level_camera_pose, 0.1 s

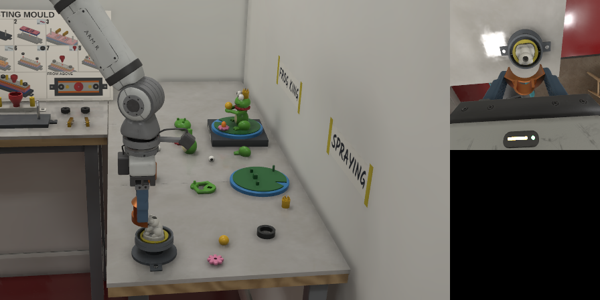R -136 625 1115, 0 100 0, 15 0 -99, 63. Camera 732, 2 41 91, 100 -4 0
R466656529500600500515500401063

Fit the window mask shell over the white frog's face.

R469662528500600500516500401054
